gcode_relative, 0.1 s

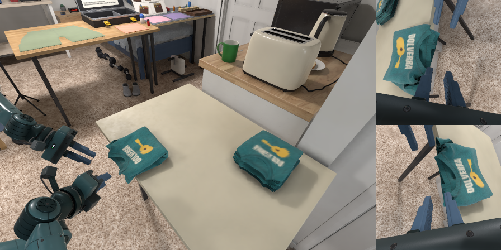R 432 -55 34, 65 46 -61, 70 -6 71, 22. L 432 59 35, 56 -56 -61, -71 6 -71, 22. Base. Camera 406 -451 553, 50 55 -67, 75 -66 3

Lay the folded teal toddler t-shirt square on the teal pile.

T1 G91 G1 X0.2 Y-3.6 Z-4.3 A0.0 B-2.2 C0.0 S62.4
T2 G91 G1 X2.3 Y5.4 Z-4.3 A0.0 B-2.2 C0.5 S61.6
